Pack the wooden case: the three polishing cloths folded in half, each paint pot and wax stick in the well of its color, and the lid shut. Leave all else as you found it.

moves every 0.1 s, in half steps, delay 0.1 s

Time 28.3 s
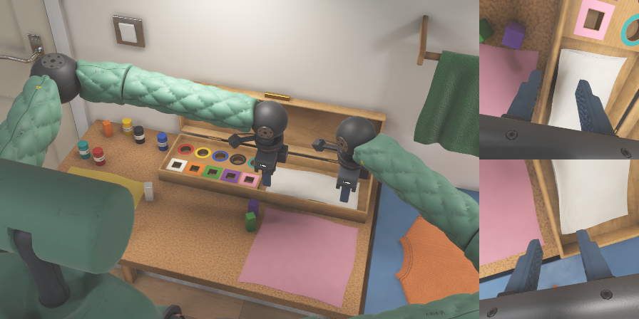C541 R566742496504599516528483595040e625691377 L518742510505599515528484595040e391671516

R496492495498500501500
hold
hold
hold
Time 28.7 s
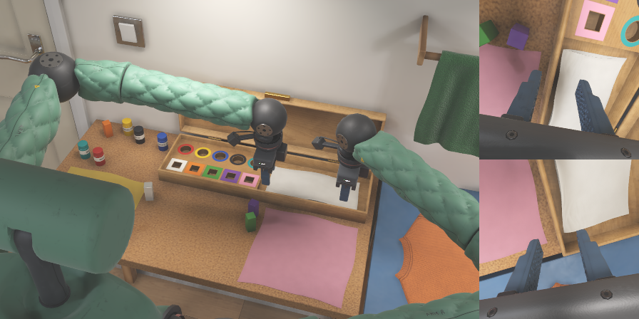C541 R566741495504599515528484595040e625690377 L518741509504599515528484595040e390670516

R494498481498500499500 L496500480498500501500e508504500
R493502462496500499503 L495502462496500501503
R491504442492500502500 L493504442492500502500
R491506428490500503500 L490506430490500503500
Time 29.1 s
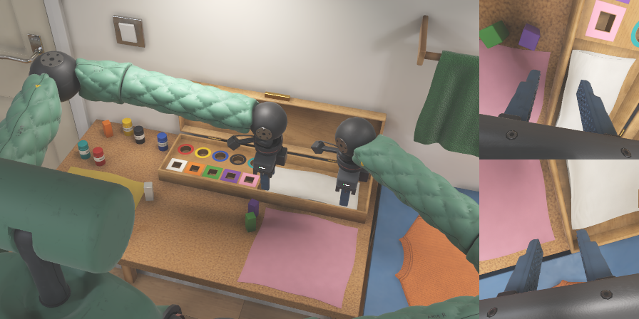C541 R565742490504599513528486595041e626691375 L517742504504599513528486595043e391670516

R490508422490500503500e506502457 L490508424490500503500e517516501
R490508422490500503500e506500457 L490510422490500503500e521516500
R490508424490500503500 L490510422490500503500e519518501
R490514424490500503500 L491514426490500503503e521522500
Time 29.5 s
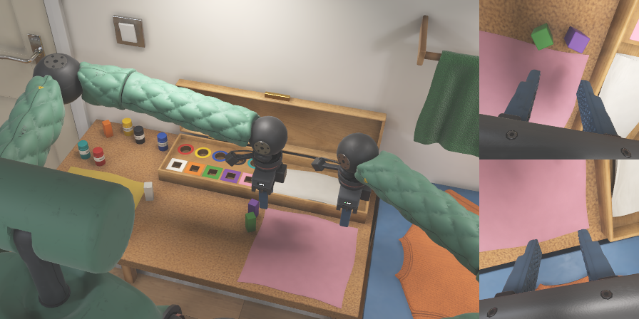C541 R564744474502600507528493596043e627691364 L516744489502600506528494596043e393671516

R489522434490500503503 L492520436492500502500e521522500
R493530446492500502500 L491532448492500502500
R494544464494500500500 L494546464
R496558478 L496558478
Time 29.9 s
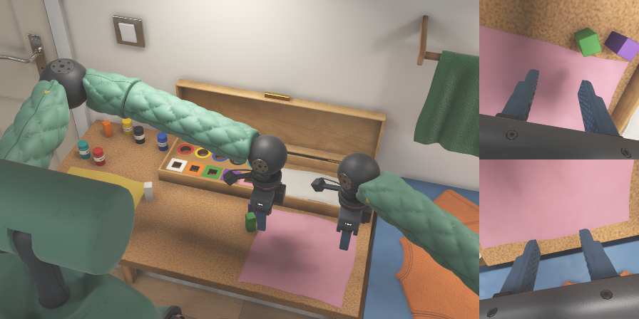C541 R562750462500600501528499596046e628692355 L514750476500600501528499596046e396675516

R495562489498500501500 L496562487
R496558493 L496558493e513538500
R496544495e500512506 L496546495e509534502
R496532495e498504507 L497532497e510526499
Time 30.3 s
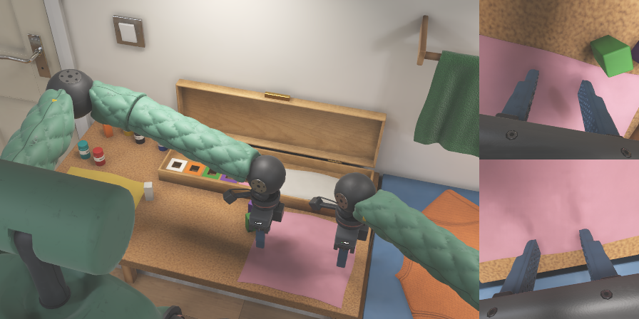C541 R562763460500600499528500596046e628696353 L514763474500600501528500596046e398682516

R497512497 L497514497e508512500
hold
hold
R498496501
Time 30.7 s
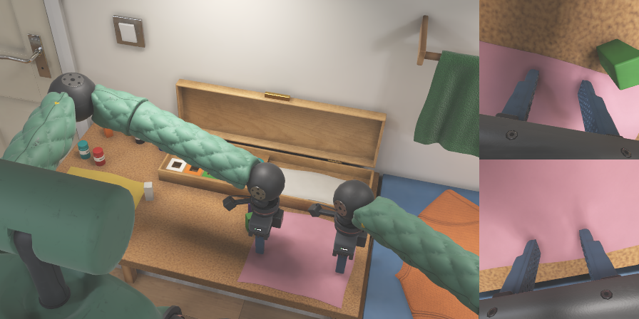C541 R562766459500600500528500596046e628696353 L514766474500600501528500596046e398685516

hold
hold
R498500499 L498500501
R498506499 L498506499
R498508499 L498508499
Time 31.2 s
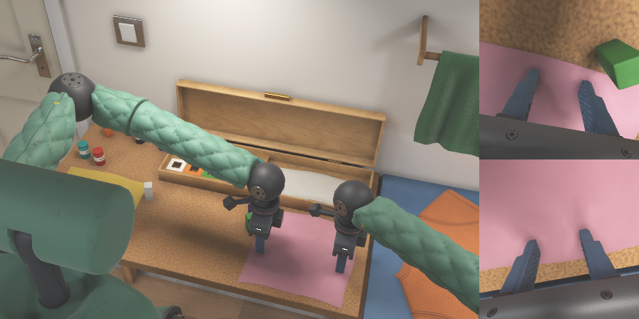C541 R562767459500600500528500596046e628697354 L514767474500600501528500596046e398685516

R499506498 L499506498
L499506498500500500497
R499504498
R498502499500500500492 L498504499499500498492
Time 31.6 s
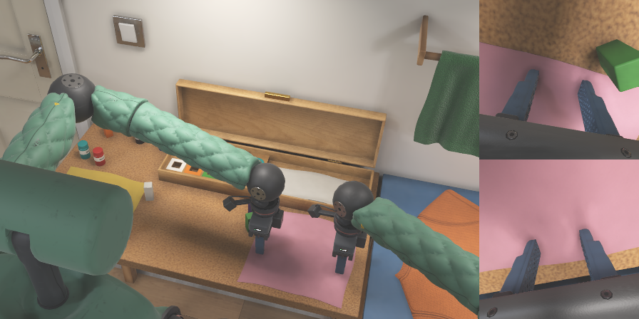C541 R562767459501600500528500596046e628697354 L514767474500600500528500596045e399685516

hold
L498502499
L498502499500500500500
R499502498500500500495 L498502499500500500495
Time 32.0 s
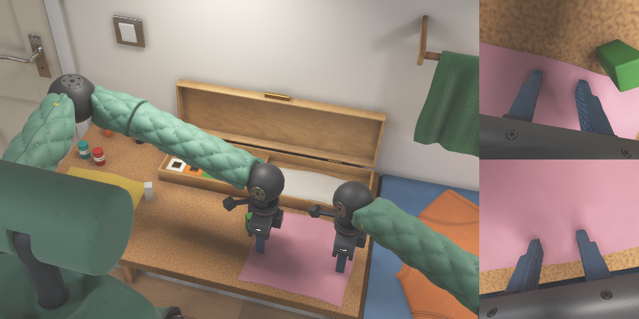C541 R562767459501600500528500596039e628697354 L514767474500600500528500596039e398686517

hold
R498496499 L498498499
hold
L498498499
hold
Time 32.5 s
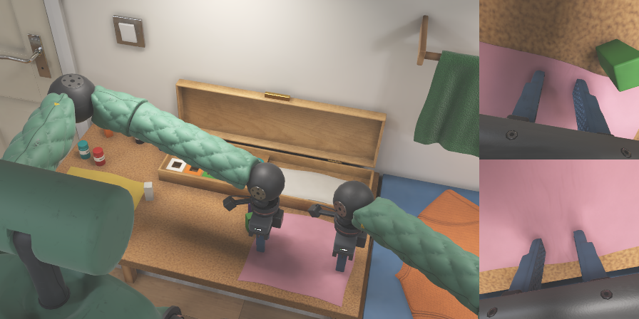C541 R562767459500600500528500596034e628697354 L514767474500600500528500596034e398686517

R498498499500500500503 L498498499500500500503
hold
R498500499 L498500499
R498502499500500500496 L498504499500500500496
R498504499
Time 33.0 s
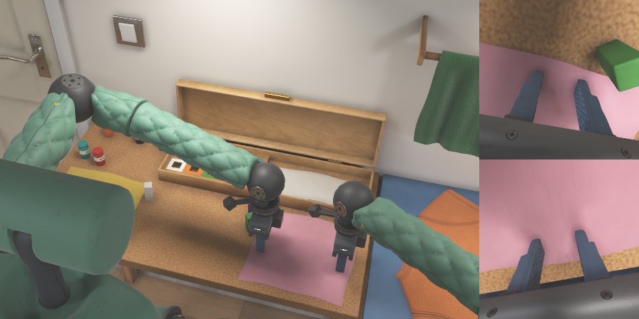C541 R562767459500600500528500596036e628697354 L514767474500600500528500596037e398686517

hold
R498502499
hold
hold
hold
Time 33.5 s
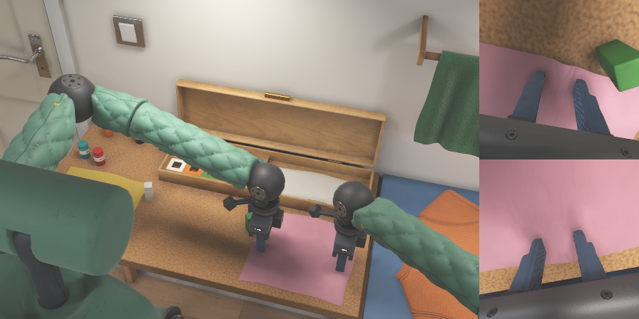C541 R562767459500600500528500596033e628697354 L514767474500600500528500596033e398686517

hold
hold
R498502499500500500493 L498502499500500500493
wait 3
R498502499500500500495 L498502499499500498495
hold
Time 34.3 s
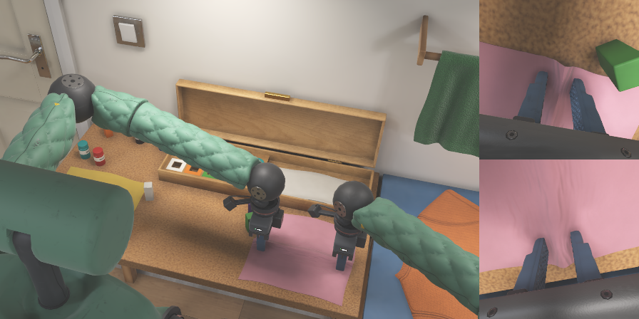C541 R562767459500600500528500596027e628697354 L514767474500600500528500596027e398686517

R498502499500500500494 L498502499500500500494
hold
R499500498500500500494 L498502499500500500495
hold
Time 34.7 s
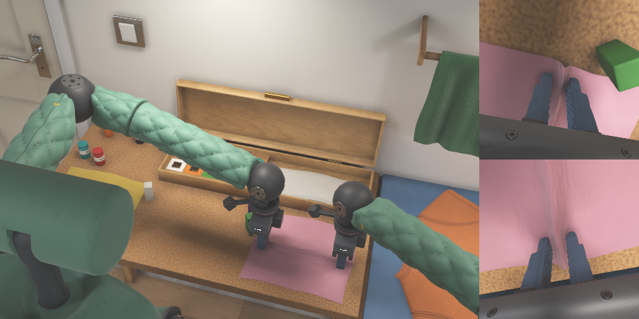C541 R562767459500600500528500596017e628697354 L514767474500600500528500596017e398686517

R498502499500500500497 L497502497500500500495
hold
R498502499500500500497 L498502499500500500497
hold
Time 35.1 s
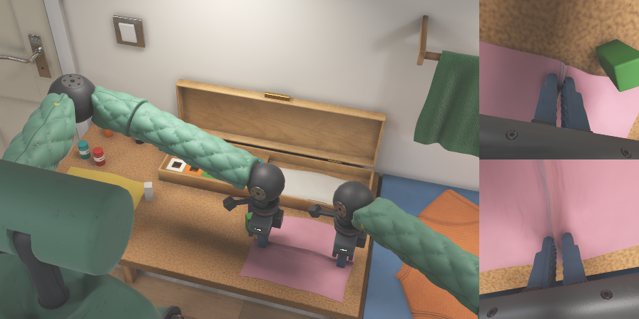C541 R562767459500600500528500596009e628697354 L514767474500600500528500596006e398686517

hold
hold
hold
L498504499
hold
L498502499
hold
hold
hold
hold
R498500499
hold
R498502499
hold
hold
hold
hold
hold
hold
hold
hold
L498504499
hold
L498502499
hold
hold
hold
hold
hold
hold
hold
hold
hold
hold
hold
L498504499
hold
L498502499
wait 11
L498504499
hold
L498502499
hold
hold
R498490499 L498490499
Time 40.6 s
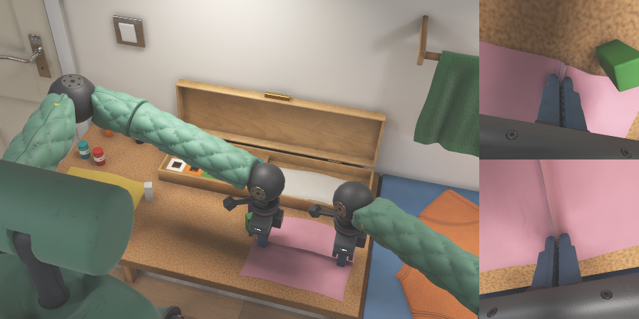C541 R562767459500600500528500596003e628697354 L514767474500600500528500596002e398686517

R498474499 L498476499
R498456499500500500495 L497456497
R498444499 L497444497
R497440497 L497438497
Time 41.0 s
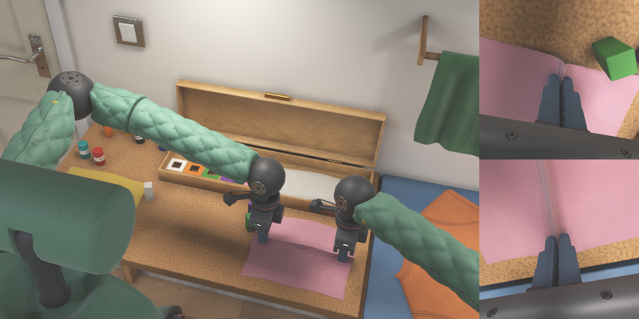C541 R562762459500600500528500596003e628696353 L514762474500600500528500596002e397684517

R498440499 L498440499e499474498
R498440499 L498442501e499474498
R498438501 L500440500e501474498
R498440499 L499440498e503476497
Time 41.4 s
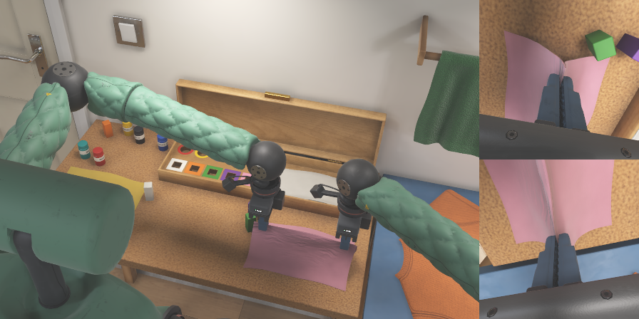C541 R562748459500600500528500596002e628692353 L514748474500600500528500596002e396675516

R498440499502500499500 L498440499e503474495
R498440501 L499440502502500499500e501474496
R499440502504500499500 L499440504504500499500e501474496
R501440510508500498500 L500440508508500498500e502466493
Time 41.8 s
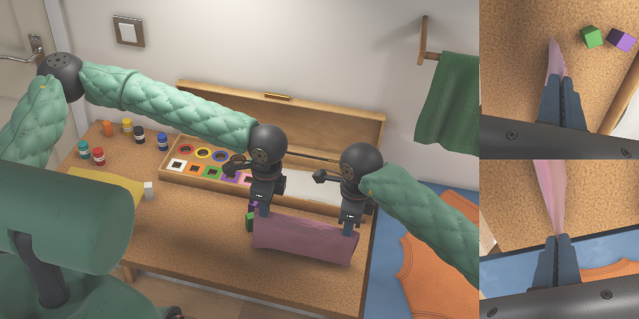C541 R562736460501600502528498596002e628690353 L514736474501600501528499596002e395668515

R501444512512500497500 L501444510512500497500
R501448512513500496500 L501448512513500496500
R501450512513500496500 L501452512513500496500
R501462510510500497500 L500462508510500497500
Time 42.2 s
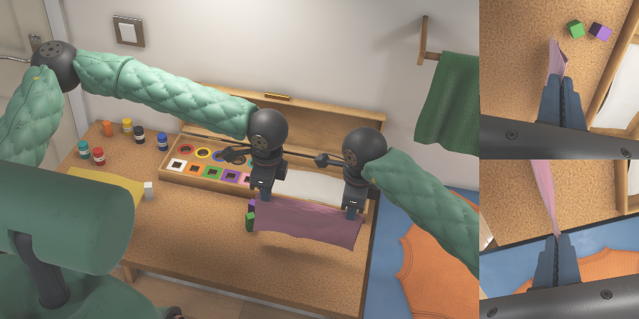C541 R562727462503600509528491596002e628688352 L515727477503600509528491596002e395662514

R500470508508500498500 L500472506508500498500
L499484504
R498492501
hold
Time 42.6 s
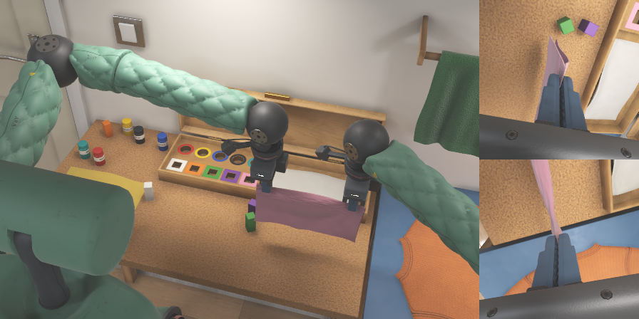C541 R563722464504599513528486595002e628687352 L515722478504599513528486595002e394658512

hold
hold
hold
R497498497 L499498496
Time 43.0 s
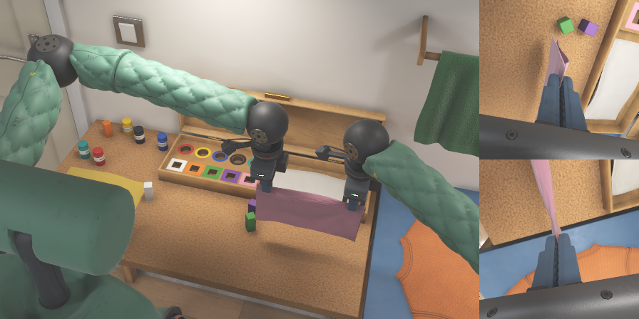C541 R563722464504599513528486595002e628687352 L515722478504599513528486595002e394658512

hold
hold
hold
hold
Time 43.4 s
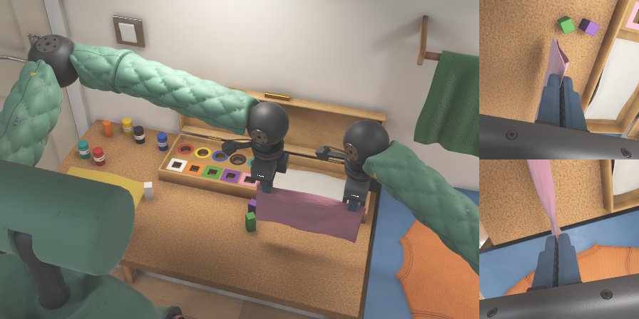C541 R563722464504599513528486595002e628688352 L516722478504599513528486595002e395658512

hold
hold
hold
R502496514503500497500e498492515 L500496515504500499500
R506496534505500496500 L505496532506500498500
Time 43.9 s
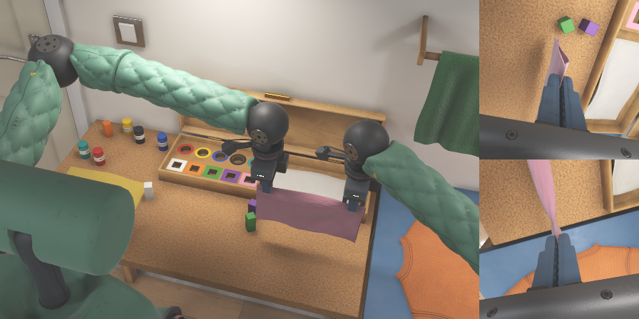C541 R563722464504599513528486595002e628688352 L516722478504599513528486595002e395658512

R509496554508500498500 L509496554508500498500
R512496563510500497500 L510498564509500495500e501508502
R514496571512500497500 L512496571509500495500e500502500
R512494571512500497500 L512494569512500497500
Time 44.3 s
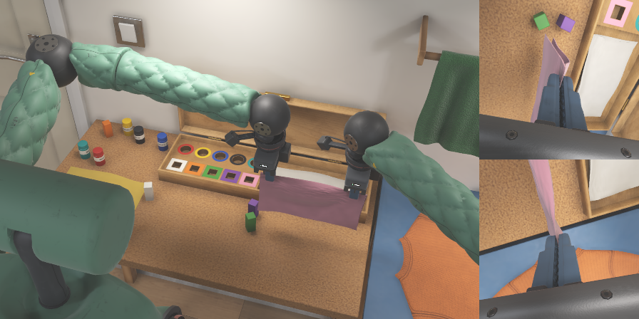C541 R566722477506598520527480594002e627686360 L518722492506598519528480594002e393657513

R514494569512500497500 L514494569512500497500
R514494569512500497500 L513496567512500497500
R514496569512500497500 L514498569512500497500
R512496569511500495500e493498548 L514498569512500497500e511508501
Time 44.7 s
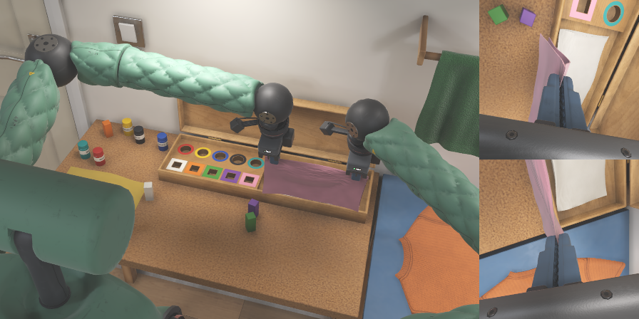C541 R569722492508596527527472592002e626687369 L522722507508596527527472592002e393658513

R514498569511500495500 L513498567510500497500e513508500
R514500569512500497500 L513498567510500497500e515514502
R514502569512500497500 L514502569510500497500e515516502
R513504567510500497500 L513504567510500497500e517514501
